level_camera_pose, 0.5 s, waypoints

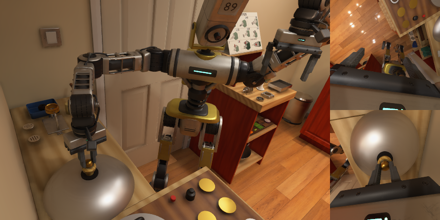R -193 536 512, 0 100 0, -74 0 -67, 24. L 383 226 625, 0 100 0, -99 0 15, 110. Base. Camera 656, 5 53 85, 100 -10 0
R452634378500600500426500433024 L596556406500600500401500515110 B500500500

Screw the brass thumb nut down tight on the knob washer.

R452634378500600500448500414039
